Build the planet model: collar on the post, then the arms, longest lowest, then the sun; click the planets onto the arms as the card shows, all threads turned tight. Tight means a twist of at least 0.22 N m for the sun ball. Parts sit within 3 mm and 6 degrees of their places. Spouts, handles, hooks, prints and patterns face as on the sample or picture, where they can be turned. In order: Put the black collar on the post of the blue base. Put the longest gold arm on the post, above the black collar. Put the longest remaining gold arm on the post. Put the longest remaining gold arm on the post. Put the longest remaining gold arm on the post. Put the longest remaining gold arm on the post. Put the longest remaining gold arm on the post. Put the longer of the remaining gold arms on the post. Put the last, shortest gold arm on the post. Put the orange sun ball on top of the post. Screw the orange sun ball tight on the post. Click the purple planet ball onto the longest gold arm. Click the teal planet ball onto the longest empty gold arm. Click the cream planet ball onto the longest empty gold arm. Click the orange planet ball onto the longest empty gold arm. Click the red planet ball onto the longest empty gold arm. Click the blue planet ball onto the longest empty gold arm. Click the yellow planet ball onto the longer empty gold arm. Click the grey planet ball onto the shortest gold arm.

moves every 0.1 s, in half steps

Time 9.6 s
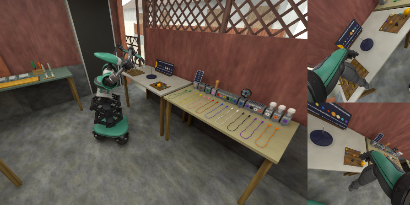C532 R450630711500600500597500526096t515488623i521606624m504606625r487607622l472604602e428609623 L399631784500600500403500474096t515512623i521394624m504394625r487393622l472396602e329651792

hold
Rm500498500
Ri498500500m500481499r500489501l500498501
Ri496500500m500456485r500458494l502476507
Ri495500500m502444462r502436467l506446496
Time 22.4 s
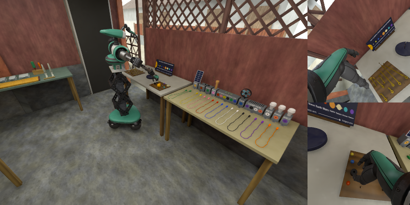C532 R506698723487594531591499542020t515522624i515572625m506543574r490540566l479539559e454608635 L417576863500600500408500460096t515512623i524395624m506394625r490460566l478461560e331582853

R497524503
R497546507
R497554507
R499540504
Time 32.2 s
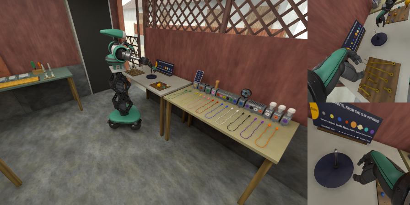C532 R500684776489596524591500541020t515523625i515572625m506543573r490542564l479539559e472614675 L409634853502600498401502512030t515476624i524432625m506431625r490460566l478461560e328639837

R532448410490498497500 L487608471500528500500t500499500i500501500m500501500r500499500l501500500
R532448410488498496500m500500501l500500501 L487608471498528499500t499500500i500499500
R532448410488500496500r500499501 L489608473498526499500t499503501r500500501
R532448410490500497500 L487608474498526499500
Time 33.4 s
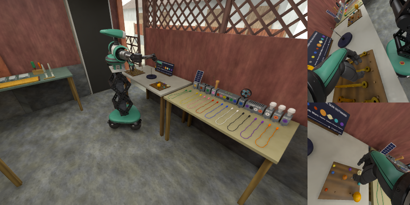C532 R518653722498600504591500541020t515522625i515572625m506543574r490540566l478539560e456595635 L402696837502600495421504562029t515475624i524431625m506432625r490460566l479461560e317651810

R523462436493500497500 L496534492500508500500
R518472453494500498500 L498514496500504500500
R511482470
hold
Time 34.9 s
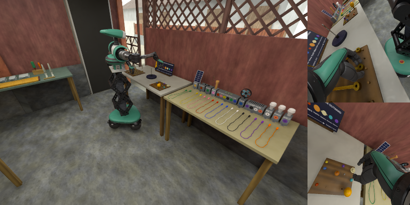C532 R522647711500600500591500542020t515522625i515572625m506543574r490540566l479539560e451594630 L402710835502600494424506565029t515475624i524431625m506432625r490460566l479461560e318653808

hold
hold
Lt500496500i500502500m500503500
Lt500491500i500508500m500508500
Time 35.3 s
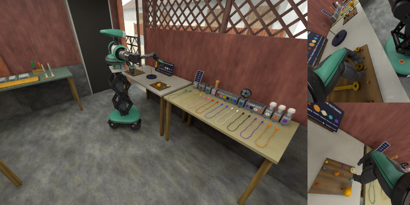C532 R522647711500600500591500542020t515522625i515572625m506543574r490540566l478539560e451594630 L402710836502600494424505565027t515475625i524432625m506433625r490460566l479461560e319653808

Lt500492500i500507500m501506500
Lt501490498i499504499m500504499r500500499l500500499
Lt502479493i499508497m500508496r500500497l500500497
Lt503469487i498513495m499513493
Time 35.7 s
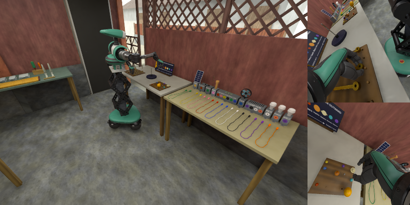C532 R522647711500600500591500542020t515522625i515572625m506543574r490540566l478539560e451594630 L402711836502600494424505565016t515468624i524437625m506437625r490460564l479461558e319653808

Lt503470487i498515495m499515493r500500497
Li497516494r500500497l501500497
hold
Lr500500497
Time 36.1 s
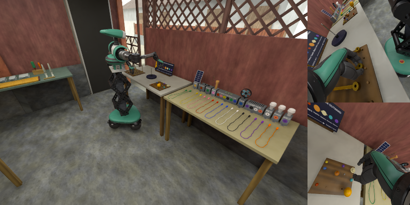C532 R522647711500600500591500542020t515522625i515572625m506543574r490540566l478539560e451594630 L402711835502600494424506565014t515467624i523437625m505438625r490460561l479461555e319653808

Lr500500497l500500498
L500496500
L498480499505500494500r500499497l500500498
L498458499509500489500
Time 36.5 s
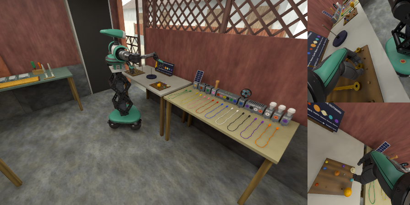C532 R522647711500600500591500542020t515522625i515572625m506543574r490540566l478539560e451594630 L402708836505600496424506565014t516467624i523437625m505438625r490460558l479460553e318653807

L498428499508500491500
L501402498t502472488r499499499l500499499
L501390498
L507388498
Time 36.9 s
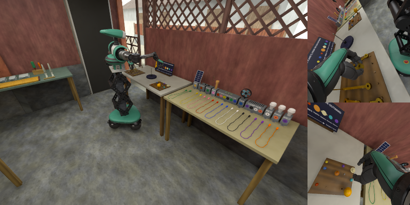C532 R522647711500600500591500542020t515522625i515572625m506543574r490540566l478539560e451594630 L402691835508600499424507565014t515467624i523437625m505438625r490459557l478460552e314650808

L522392492m500515493r500498499l500499499e516498534
L543402486
L567426477498502499500
L588452471
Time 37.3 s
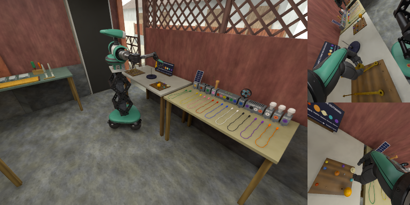C532 R522647711500600500591500542020t515522625i515572625m506543574r490540566l478539560e451594630 L413670832508600499425507565014t515467624i523437625m505438625r490457556l478459551e320650817

L602476467500502500500
L607492466500502500500
L609500467498502499500e591508543
L609502467498502499500e598512528
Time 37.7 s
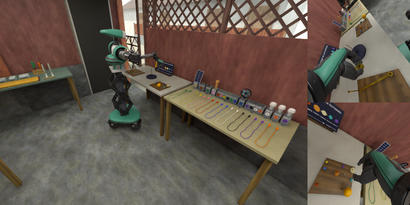C532 R522647711500600500591500542020t515522625i515572625m506543574r490540566l478539560e451594630 L432668826507600498426506567014t515467624i523437625m505438625r490457556l478459551e336650830

L610502466500502497500e603512516
L611502464500502497500e605510508
L611502464500502497500e607508499
L610502466500504497500e607506489
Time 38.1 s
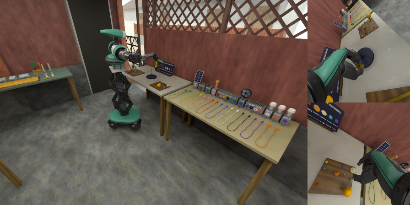C532 R522647711500600500591500542020t515522625i515572625m506543574r490540566l478539560e451594630 L454668819507600498427506568014t515467624i523437625m505438625r490457556l478459551e358652832

L610502466
L611502464
L611502464500502497500
L609502465
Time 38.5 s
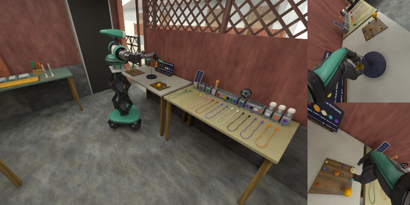C532 R522647711500600500591500542020t515522625i515572625m506543574r490540566l478539560e451594630 L480668811507600497429507570014t515467624i523437625m505438625r490457556l478459551e380650828

L601502464500502497500
L584502463501502498500
L544502461
L505502465t502473488
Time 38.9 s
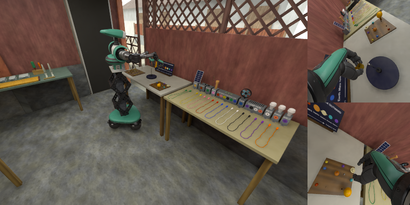C532 R522647711500600500591500542020t515522625i515572625m506543574r490540566l478539560e451594630 L493669804507600498429506571014t515467624i523437625m505438625r490457556l478459551e395646823

L488502477500502497500
hold
hold
hold
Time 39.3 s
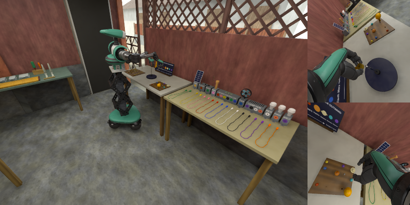C532 R522647711500600500591500542020t515522625i515572625m506543574r490540566l478539560e451594630 L492669802508600498430507571014t514467624i523437625m505438625r490457556l478459551e394647823

hold
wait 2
L500498500
hold
L500500497501500498500
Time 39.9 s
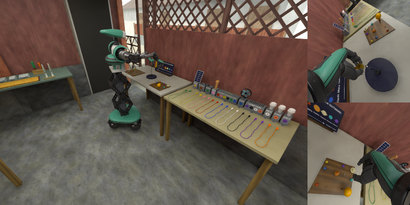C532 R522647711500600500591500542020t515522625i515572625m506543574r490540566l478539560e451594630 L492669802508600498430507571014t514467624i523437625m505438625r490457556l478459551e394647822

L495500493
L492502491501500498500
L491502492501500498500
L491504492
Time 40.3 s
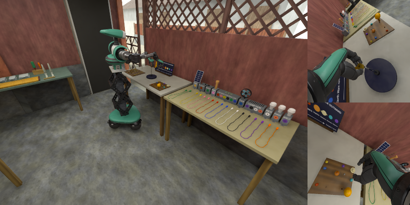C532 R522647711500600500591500542020t515522625i515572625m506543574r490540566l478539560e451594630 L491669801509600499430507571014t514467624i523437625m505438625r490457556l478459551e392648822

L495506493501500498500
L497508495
L500510497
L498510499
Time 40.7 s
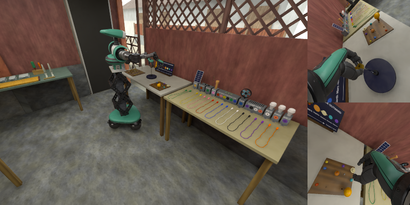C532 R522647711500600500591500542020t515522625i515572625m506543574r490540566l478539560e451594630 L490671800509600499430507571014t514467624i523437625m505438625r490457556l478459551e391649822

L500510500
L499510502
L500512500
L500510500
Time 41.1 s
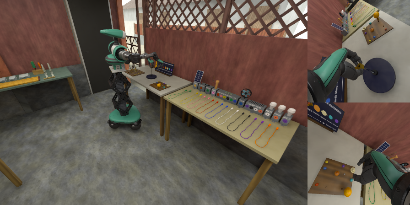C532 R522647711500600500591500542020t515522625i515572625m506543574r490540566l479539560e451594630 L490673800509600499430507571014t514467624i523437625m505438625r490457556l478459551e390650822

hold
hold
hold
L502512501494500508500t501476491i499514495m500514493l500499500
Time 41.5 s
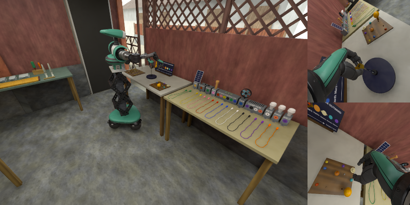C532 R522647711500600500591500542020t515522625i515572625m506543574r490540566l478539560e451594630 L490674800509600499430507571014t514467624i523437625m505438625r490457556l478459551e390650822

L503526503486500517500t501479492i499512496m501513494
L506536505483500525500t500481493i499511496m501512494
L506542505483500527500t501482494i498509497m500511495
L506544505482502529500t501483494m499510495
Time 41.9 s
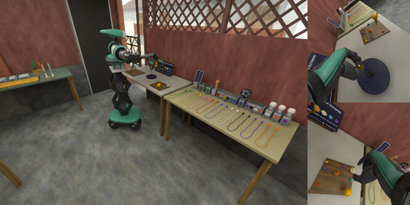C532 R522647711500600500591500542020t515522625i515572625m506543574r490540566l478539560e451594630 L490680799494599488430504571015t514468624i525438624m507438624r490457556l478458551e396647820

L503546505480502528500i498508498m499509496
L503552505484500523500t501483495
L502560504489500517500m500509497
L500566503t502484495
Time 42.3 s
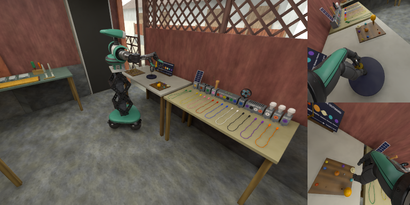C532 R522647711500600500591500542020t515522625i515572625m506543574r490540566l478539560e451594630 L490690800477595477430501571015t514468624i524438625m506438624r490457556l478458551e404642816

L499566502
L499556502
L499542502
L499524502
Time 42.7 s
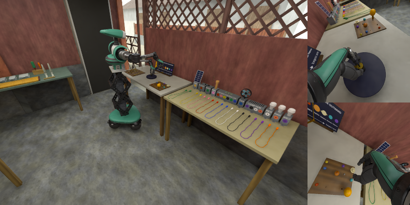C532 R522647711500600500591500542020t515522625i515572625m506543574r490540566l478539560e451594630 L490701799476594476430501572015t514468624i524437625m506438624r490457556l478458551e407641814

Lt502485495m500508497
hold
hold
L497508503t501488497i498507498m500505499
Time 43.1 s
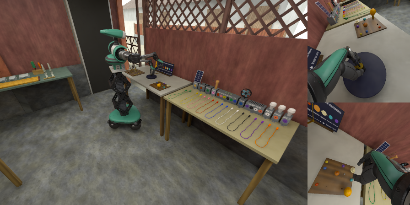C532 R522647711500600500591500542020t515522625i515572625m506543574r490540566l478539560e451594630 L491701799477594476430501572015t515469624i524438625m506439624r490457556l478458551e407641814

L497506503t500496499i499502499m500502500
Lt500501500i500499500m500499500
L497504503i500499500m500498500
L496500502t500502500i500498500m500498500
